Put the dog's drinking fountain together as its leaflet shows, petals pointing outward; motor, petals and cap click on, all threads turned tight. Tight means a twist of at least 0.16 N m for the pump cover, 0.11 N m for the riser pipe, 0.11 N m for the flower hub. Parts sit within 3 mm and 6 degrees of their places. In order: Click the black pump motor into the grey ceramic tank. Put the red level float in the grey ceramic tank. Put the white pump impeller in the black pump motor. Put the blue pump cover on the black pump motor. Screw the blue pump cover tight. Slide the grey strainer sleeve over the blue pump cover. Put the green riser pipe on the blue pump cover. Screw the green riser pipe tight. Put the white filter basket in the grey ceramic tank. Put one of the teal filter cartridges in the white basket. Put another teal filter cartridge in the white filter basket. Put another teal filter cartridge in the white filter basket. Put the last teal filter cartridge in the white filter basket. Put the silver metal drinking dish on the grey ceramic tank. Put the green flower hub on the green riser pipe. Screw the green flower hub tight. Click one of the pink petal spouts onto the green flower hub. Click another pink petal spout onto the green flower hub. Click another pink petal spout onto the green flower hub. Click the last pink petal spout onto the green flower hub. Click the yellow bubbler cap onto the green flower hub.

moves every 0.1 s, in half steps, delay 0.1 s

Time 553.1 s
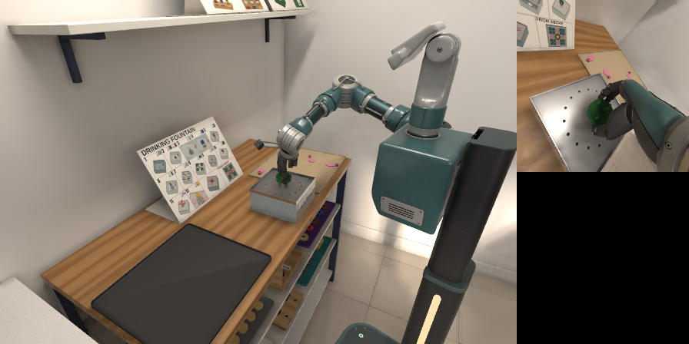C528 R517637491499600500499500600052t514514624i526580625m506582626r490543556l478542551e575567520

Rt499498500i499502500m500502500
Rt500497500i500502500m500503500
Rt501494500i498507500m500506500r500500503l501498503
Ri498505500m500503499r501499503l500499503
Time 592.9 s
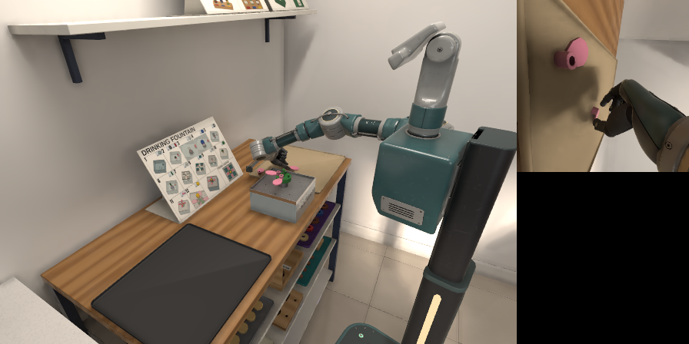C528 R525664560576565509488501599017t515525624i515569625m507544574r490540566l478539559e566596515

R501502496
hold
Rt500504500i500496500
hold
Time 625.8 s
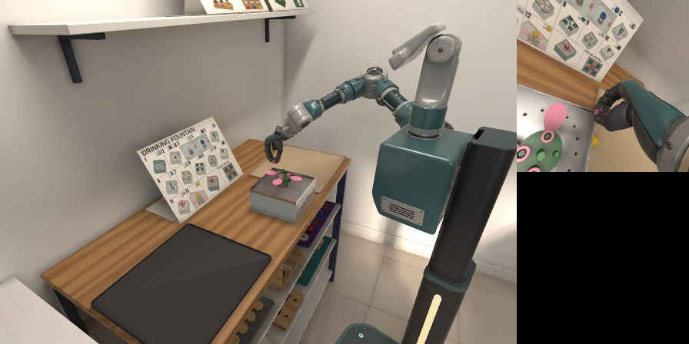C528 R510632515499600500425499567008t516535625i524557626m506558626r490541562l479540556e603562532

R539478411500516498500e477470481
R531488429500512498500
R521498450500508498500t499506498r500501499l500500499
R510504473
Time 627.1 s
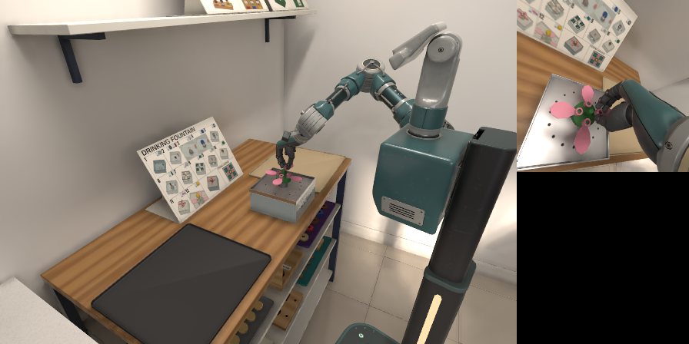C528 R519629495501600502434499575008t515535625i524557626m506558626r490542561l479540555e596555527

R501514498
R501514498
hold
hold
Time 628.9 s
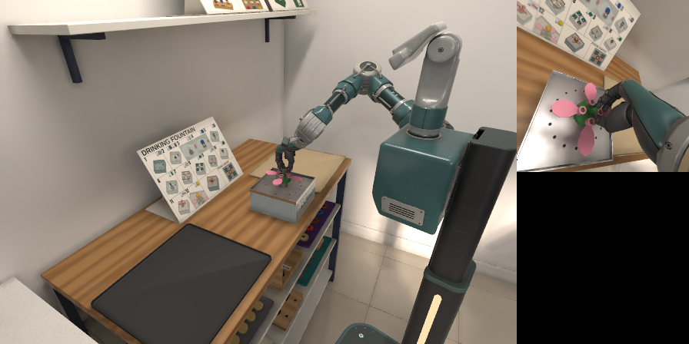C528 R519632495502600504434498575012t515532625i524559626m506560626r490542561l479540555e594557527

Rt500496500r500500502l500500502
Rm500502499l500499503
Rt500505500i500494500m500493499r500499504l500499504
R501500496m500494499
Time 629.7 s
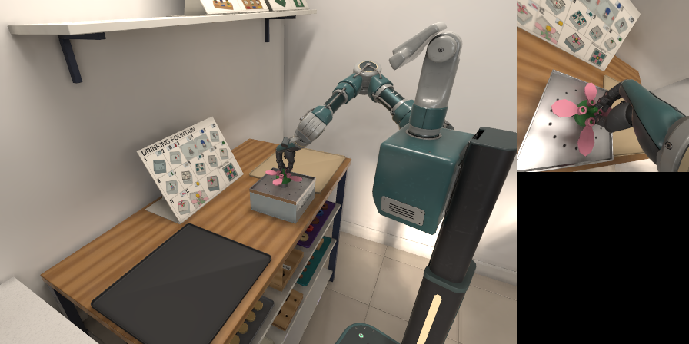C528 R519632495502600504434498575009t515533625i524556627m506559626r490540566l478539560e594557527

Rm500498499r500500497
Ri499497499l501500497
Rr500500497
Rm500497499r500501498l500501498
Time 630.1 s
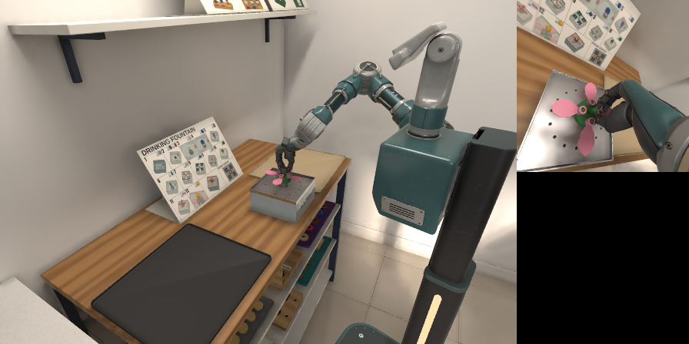C528 R519632495502600504434498575008t515535624i524557625m506559625r490540563l479539557e594557527

hold
hold
hold
hold
R500492498
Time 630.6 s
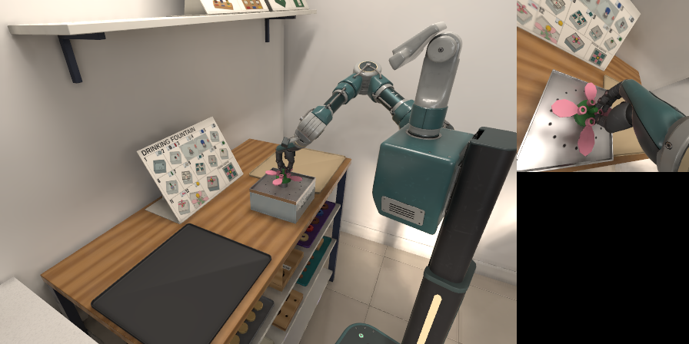C528 R519632495502600504434498575008t515534624i524556626m506559625r490541561l479540556e594557527

R501482498
R501476496
R501478496
R500486498
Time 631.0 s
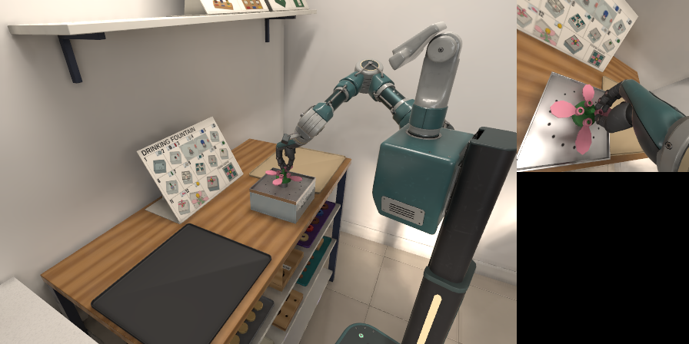C528 R519629495502600504434498575008t515534624i524556626m506559625r490541561l479540556e595555527

hold
hold
Rt500504499r500500499l500500499
hold
R499500496502506500500e490492492
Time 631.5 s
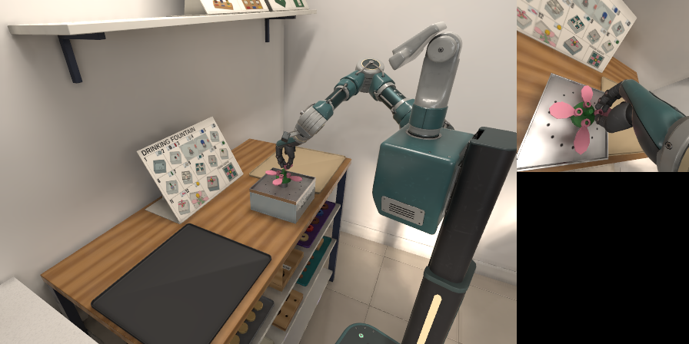C528 R519628495502600504434498575008t515534624i524556626m506559625r490541561l479540555e595555527

R499504496504512499500
R499508494504512499500
R501514496502508500500
R501516498
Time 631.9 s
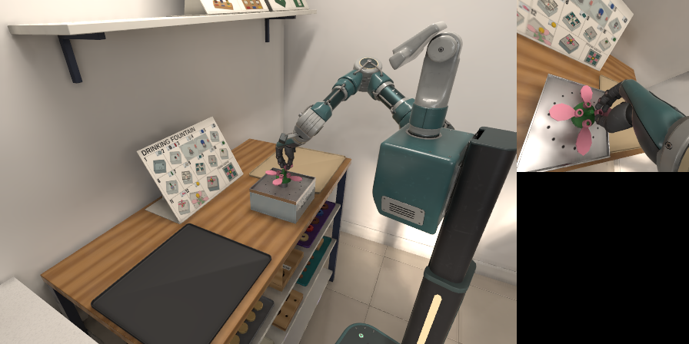C528 R519629495502600505439497579008t515534624i524556626m506559625r490541560l478540555e592554525

R501516498
hold
R499502496
hold
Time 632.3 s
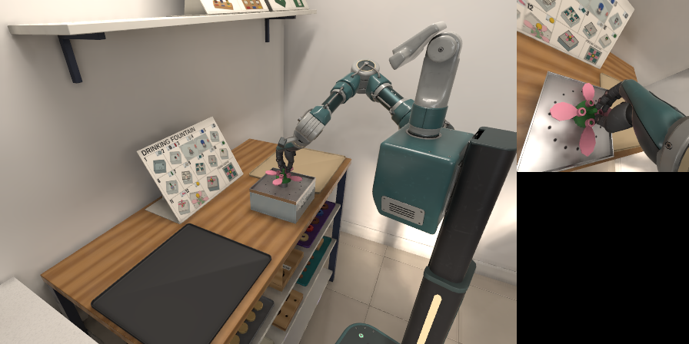C528 R519632495503600505440497580008t515534624i524556626m506559625r490541560l478540555e591555525

hold
R500502498501502498500
R500504498501504496500
R499504496
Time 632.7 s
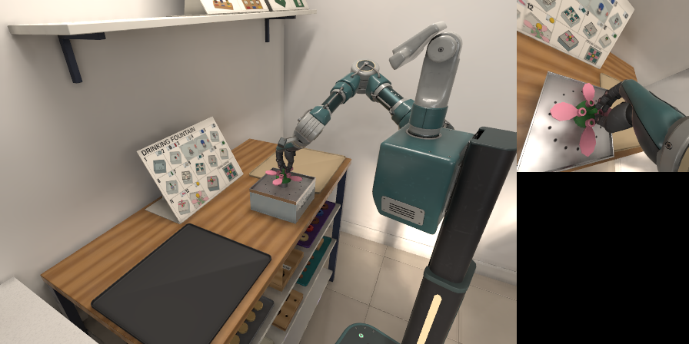C528 R519632495503600506440497580008t515534624i524556626m506559625r490541560l478540555e590555525

hold
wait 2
Rt500502500i500499500m500499500
R500498498t500499500i500499500m500499500
Ri500501500m500501500
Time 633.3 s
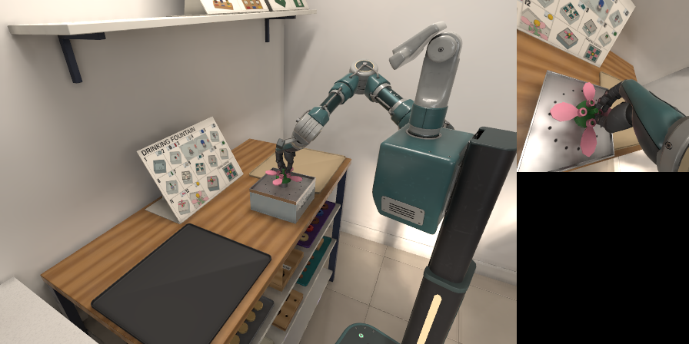C528 R519632495504600506441498581009t515534624i524556626m506559625r490541560l478540555e590556525

Rt500498500i500502500m500502500
R501498496t500498500i500503500m500503500
Rt500497500i500503500m500503500
Rt500495500i500503500m500503500
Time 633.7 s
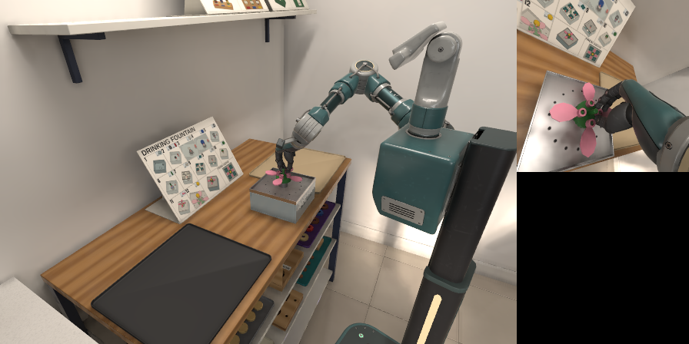C528 R519632495504600506441498581012t514533624i524558626m506561625r490541560l478540555e590555525

hold
Rt501495501
R501492496t501494501
R501482494
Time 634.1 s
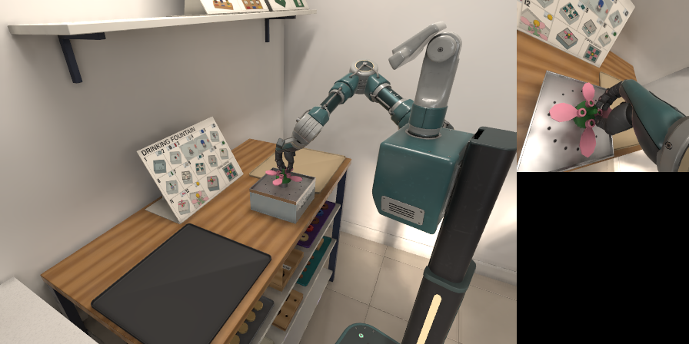C528 R519632495504600506441498581016t514531624i524561626m507564625r490541560l478540555e590555525

R501480494t501503501i500493500m500495500r500499506l500499505
R500486498
Rt500506500i499492499m500494500
Rt500506500i499494499m500494500
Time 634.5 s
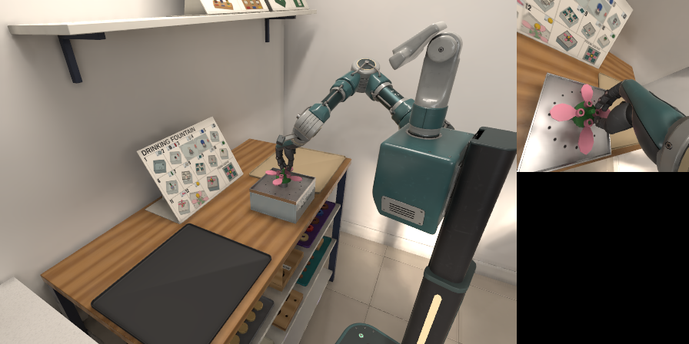C528 R519629495504600506441498581012t515531625i524556626m507560626r490540565l478539559e591554525

Rt500506500m500494500
Rt500506500i500498500m500494500
Rt500506500
R501504496t500505498i500498499m500497498
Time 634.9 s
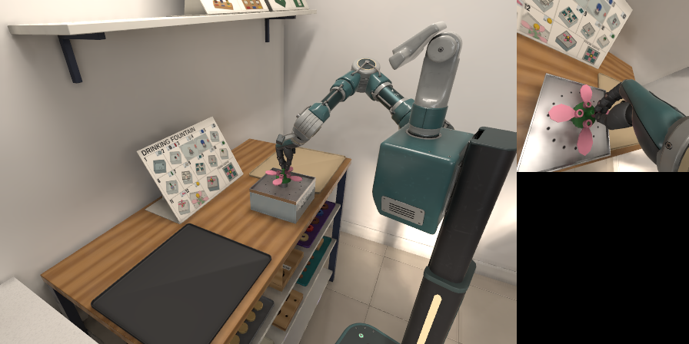C528 R519629495504600506441498581000t515538625i524551625m507553626r490540566l478539560e591554525

R503512495t502516494i498492497m499492496r500500498l501500498
R505520495t502520491i497490496m499490495r500500497
R505524495t501510496i498495498m499495498r500500497l501501497
R509532494t500503500i500498500m500499500r500500497e494512501
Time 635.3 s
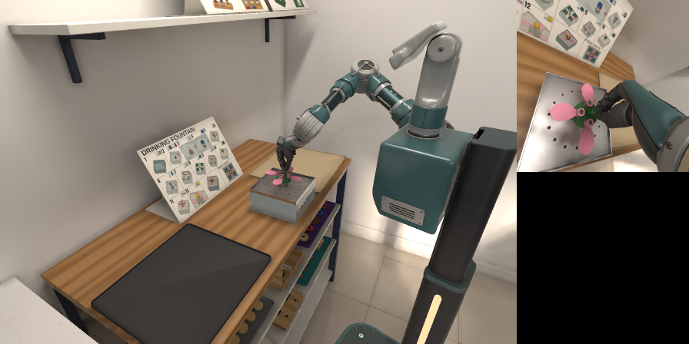C528 R519630495504600506441497581000t515542624i523549625m507549625r490540565l479539558e590555525

R511542493t500503499r500500497l500500498e492514502
R510544491r500500497l500500498
R510544491t501508497i499498499m499498498r499501499
Rl500500501
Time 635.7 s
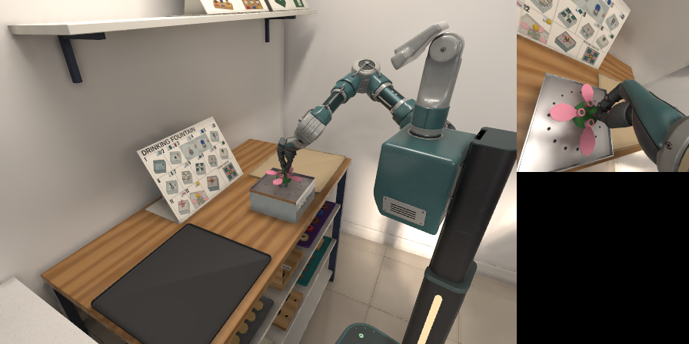C528 R519631495501600507442495581000t515540624i523547625m507549625r491540561l479540555e590555525

R510544491r500501501
Rm500498499r500500501
R509534494r500500501
R504512499
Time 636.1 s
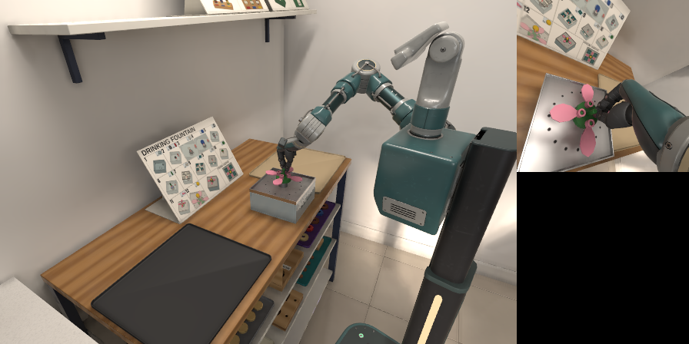C528 R519631495501600507442494581000t514541624i523548625m506549624r490541562l479540556e590555525

R504492499i500497499r500500501
R509474494
R512466497t501506498i499497499m500498499l500500501
R511476510498498500500t501501499i500502500m500502500r500500502l500500502
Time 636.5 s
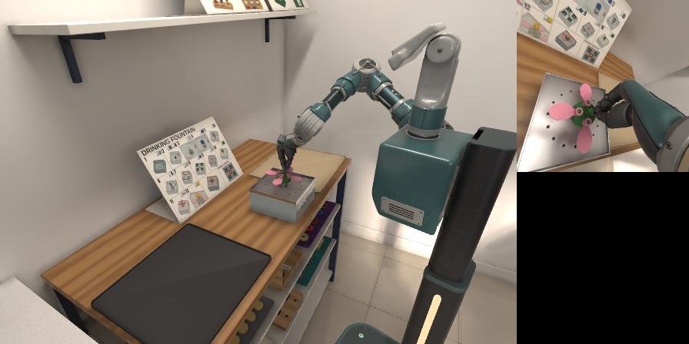C528 R520628495504600506441498581000t515542624i524549625m506550624r490541563l479540556e592554525

R510498535498494500500t500496500i501508501m500506501
R514518562497490503500t500489501i500513501m500513501r500500502l500500502e561520533
R519532580495488503500t500484501i500516501m500517501r500500502e577528538
R522540585495488503500t500482500i500516499m500518500
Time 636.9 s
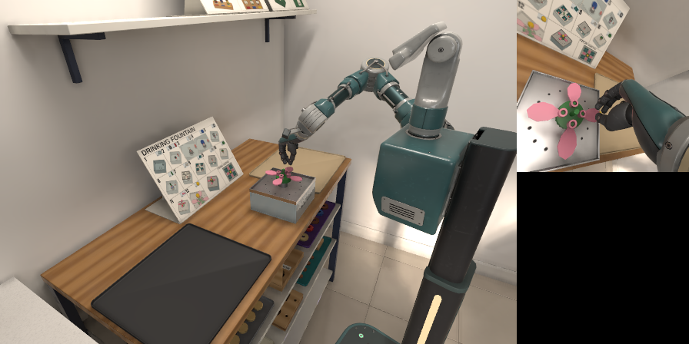C528 R523629505503600504437499578010t515534624i524559626m506559625r490541565l478540559e600555529

R521550581497488503500t500487500i500514499m500513500l501499501
R517564574497490503500
R514576558499492502500
R510584541499494502500e522548515
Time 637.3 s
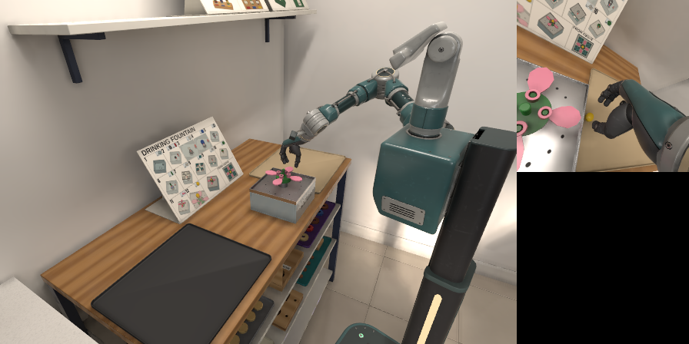C528 R527640522501600500431501573041t515519625i524575625m506575625r490541566l479539560e615564536

R507576523499496502500e506538509
R504558509500498502500
R502534501
R501514498
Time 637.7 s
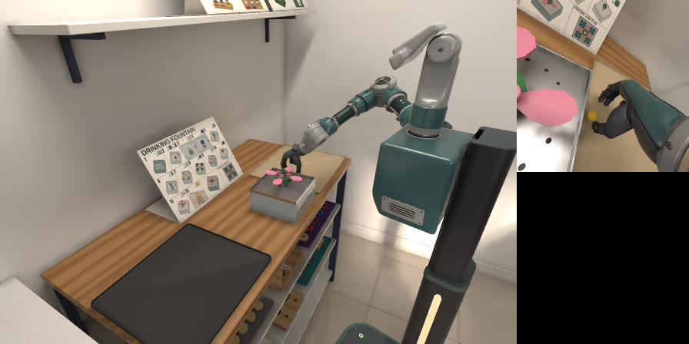C528 R528655527500600500429500571042t515519625i524576625m506575625r490541566l479539560e617573538

R499502496
hold
hold
hold
R501512498
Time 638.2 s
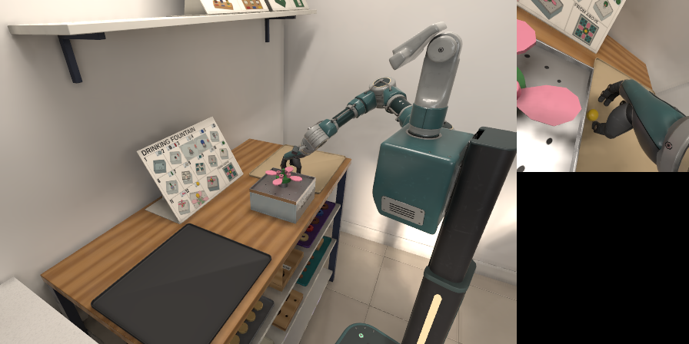C528 R528656526500600500429500571042t515519625i524576625m506575625r490541566l479539560e617574538

R501524498
R501530498
R500530498t500504500i500497500m500497500
R500526498t500510500i500492500m500491500
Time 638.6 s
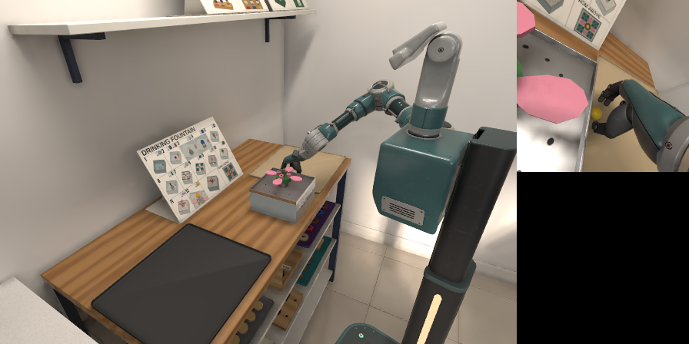C528 R528661527500600500429500571042t515519625i524576625m506575625r490541566l479539560e616576538

R501522498t500512500i500488500m500488500
R501512498t500502499i500497500m500498499
Rt501505499i499498500m500498499r500500498l500501498
Rr500500497l500500497
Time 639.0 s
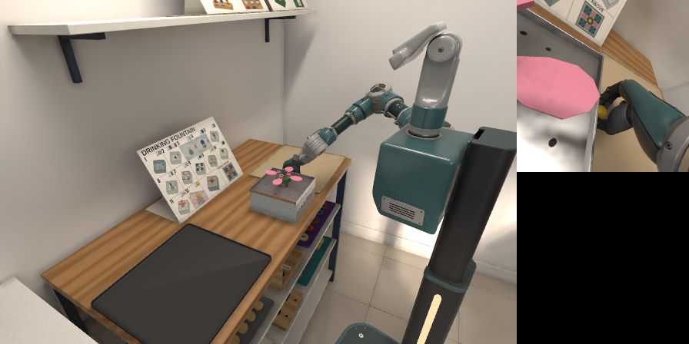C528 R528665527500600500429500571025t515527624i524567625m506567625r490541566l479539560e615579539

Rr500500497
Rt500503499r500500497l500500498
Rt500503499i500498499m500497499l500501498
Rr500501498
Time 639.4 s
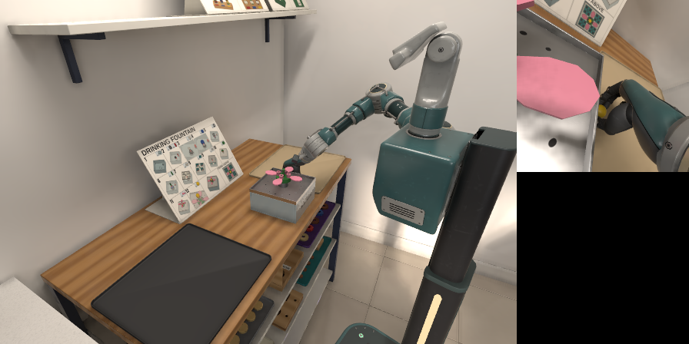C528 R528664527499600500429500571023t515529624i523567626m506567625r490540562l479539556e615579539

hold
hold
R499470496e506478499
R499438494e514462497
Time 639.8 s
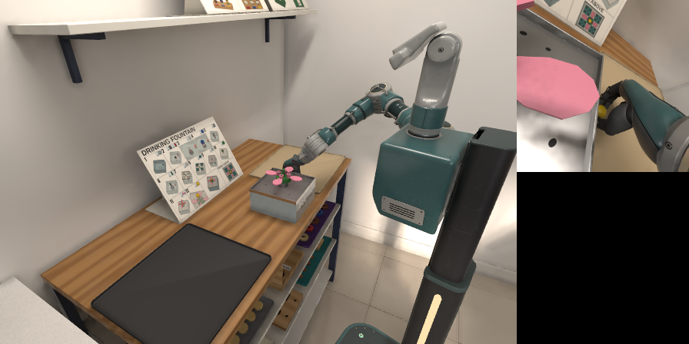C528 R528664527500600499429500571023t515529624i524566625m506566625r490541561l478540555e615579539

R498412490e517452494
R497402486e517450492
R493398477e510450489
R490402465e503450487
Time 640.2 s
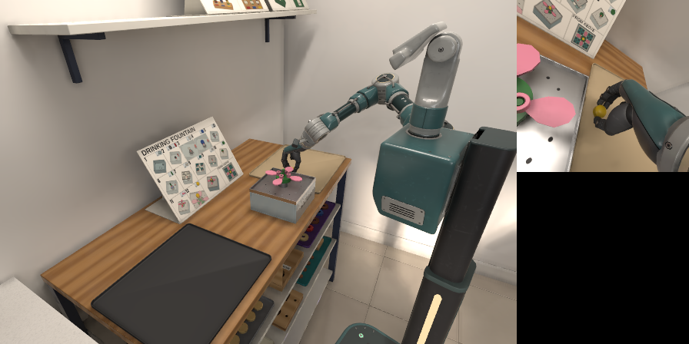C528 R527648525499600500429500571022t515529624i524566625m506566625r490541561l478540555e618570538

R486410450e488450484
R481420437e473452482
R477440419e454458478
R472460408e441464475
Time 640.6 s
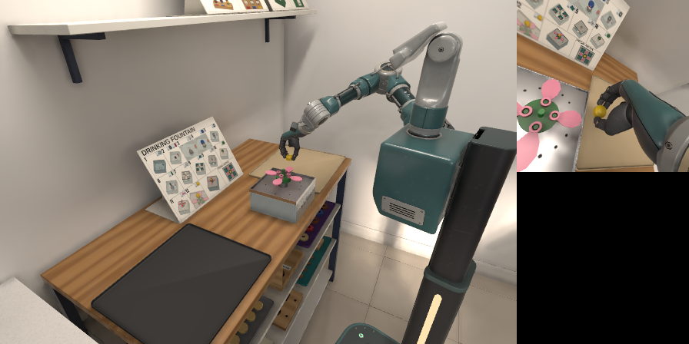C528 R524628514499600500429500571022t515529624i524566625m506566625r490541561l478540555e616559534

R471476402e432470473
R474486405e429476469
R480496424
R488504447
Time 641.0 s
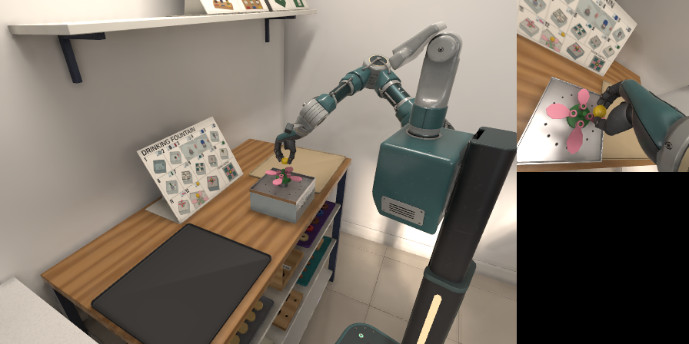C528 R519623495500600500429500571022t515529624i524566625m506566625r490541561l478540555e601552528

R494504475
R498502490
hold
hold
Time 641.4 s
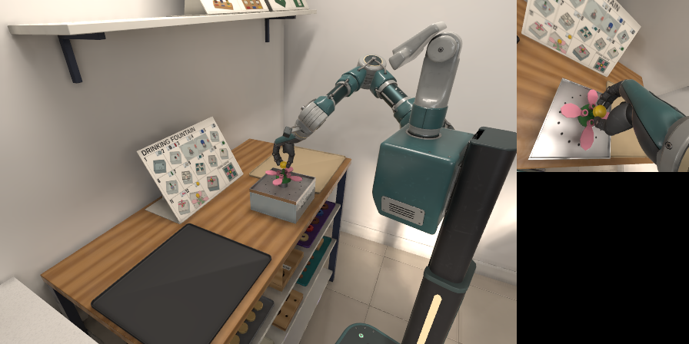C528 R518624490500600500429500571022t515529624i524566625m506566625r490541561l478540555e596551526

R499504496500500498500
R500512498
R500516498
R500516498t499504499m500498500
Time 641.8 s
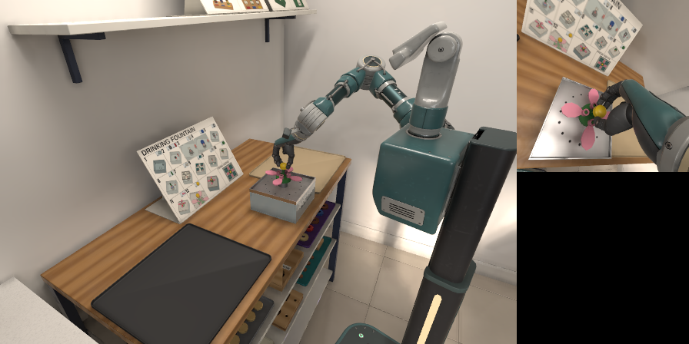C528 R517625490501600500429501571022t515529624i524566625m506566625r490541561l478540555e595552526

R499516496
R501516496
hold
hold
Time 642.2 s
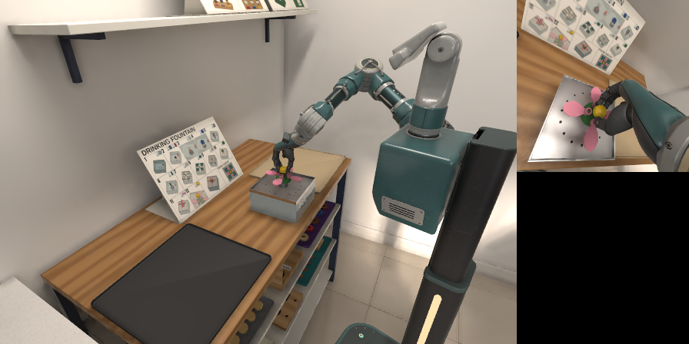C528 R517629490501600500429501571022t514529624i524566625m506566625r490541561l478540555e594554526

hold
Rt501510498i500497500m500495498
R500500498t502518494i499493498m500491496r500500499l500500499
R500506498t503524492i499489497m499487495r500501498l500501498
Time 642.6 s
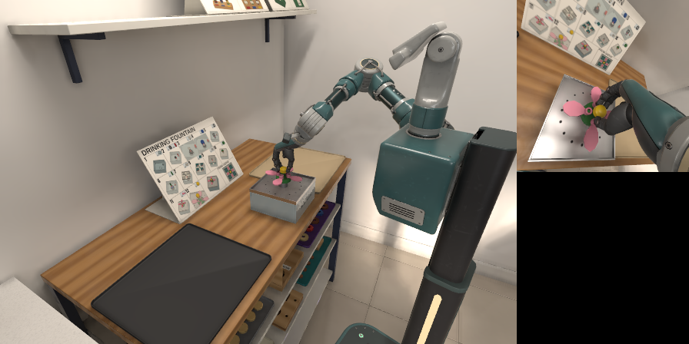C528 R517629490501600500429501571022t514530624i524566625m506566625r490541561l478540555e594554526

R500514498r500500497
R501518496r500501497l501501498
R501522498501500498500l500501498
R501520498r499501498l500501498
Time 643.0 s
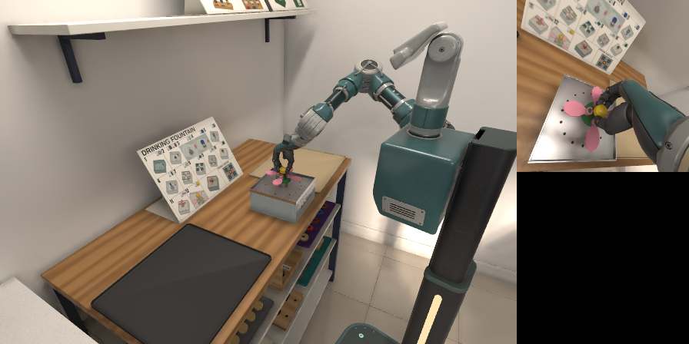C528 R517630490500600500429500571019t515531624i524565625m505565625r490542558l478541553e593555526

hold
hold
R503510497
R503502497e504496499
R501496498e506492499
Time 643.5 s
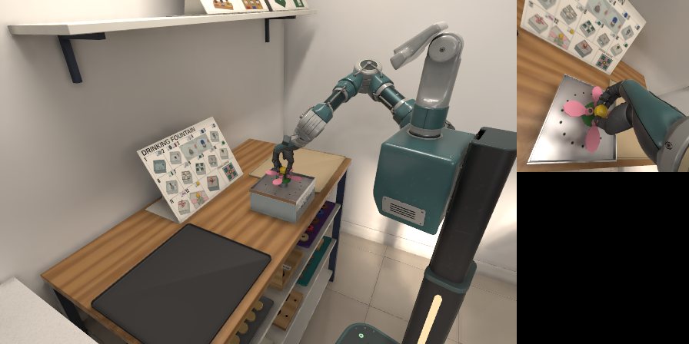C528 R517630490500600501429500571018t515531624i524564624m505565624r490543556l478542551e593555526

R501490498e506492499
Rt501523491
R501492496t501521492i498492498m500489496
Rt501523491i498491497m500488495
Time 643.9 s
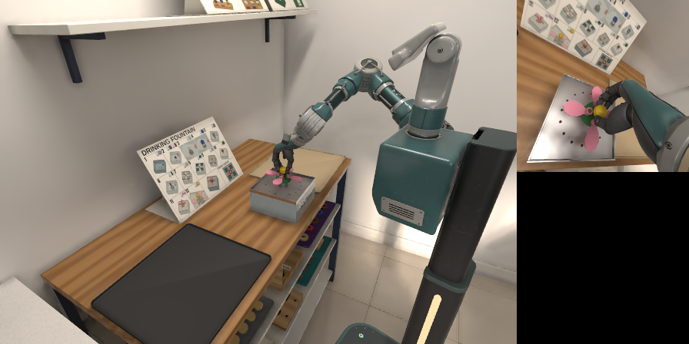C528 R517630490502600500429501571019t516531624i524564625m505565625r490543556l478542551e593554526

hold
Rt500517494i499493498m500491496
Rt500506498i500498499m500497499
R501490498t500499500i500501500m500501500
Rt500499500i500501500m500501500
Rt500499500i500502500m500501500
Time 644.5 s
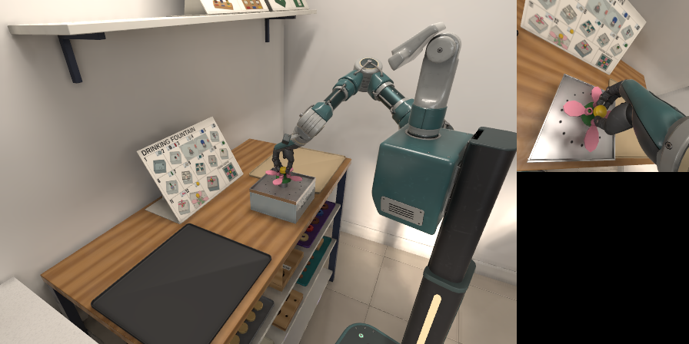C528 R517629490501600500429501571022t516530624i524566625m505567625r490543556l478542551e594554526

Rt500499500i500502500m500502500
Rt500493500i500505500m500505500r500499501l500499501
Ri500505500m500505500r501497503l500500503
Ri499503500m501502500r500498506l500499504
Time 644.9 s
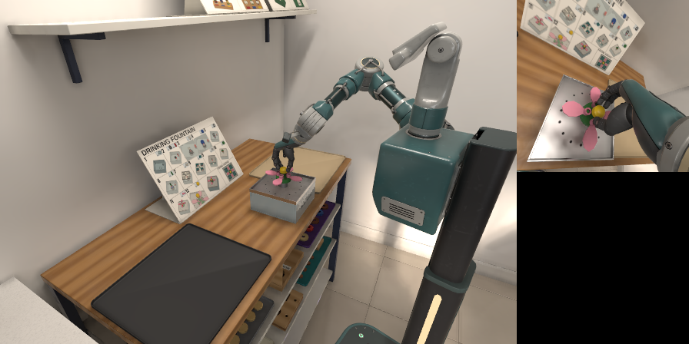C528 R517628491501600500429501571028t515527624i524569625m505570625r490542556l478542551e594553526

R499502496t500498500l501497504
Rr500500503l501498504
Rt500499500r500500502l501499503
R501500496r500500502
